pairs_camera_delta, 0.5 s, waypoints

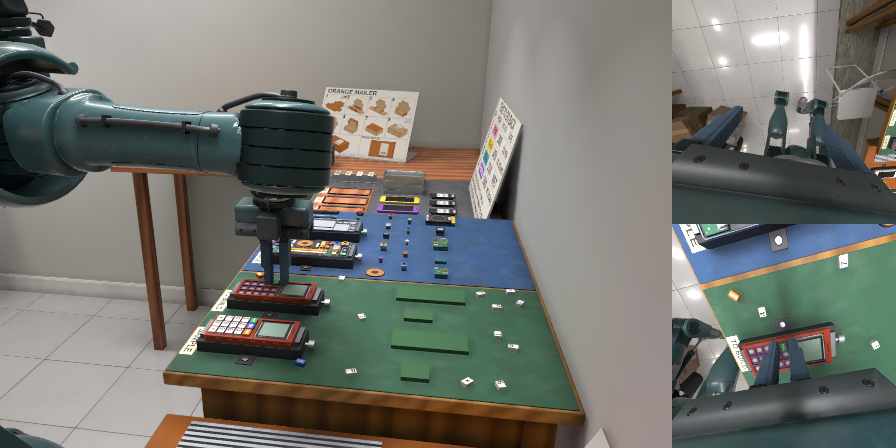R -93 81 905, 0 94 34, 99 5 -14, 14. L -560 -211 1042, 0 94 34, 88 16 -44, 110. Base. Camera 428, 0 -94 -34

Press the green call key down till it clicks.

R: position x=+0 y=-6 z=-1 grip=-7 | base forward=+0 left=+0 turn_left=+0.0
